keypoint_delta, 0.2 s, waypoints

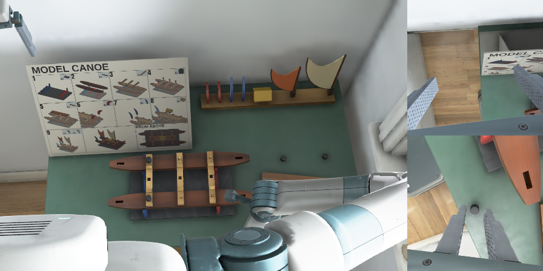R 143 1327 330, 0 100 0, 45 0 89, 30. L -479 1003 671, 0 100 0, 99 0 15, 128. Base. Camera 1362, 0 91 41, 100 0 0

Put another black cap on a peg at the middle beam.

R499503500 L500500500500500500500500500 B500500500
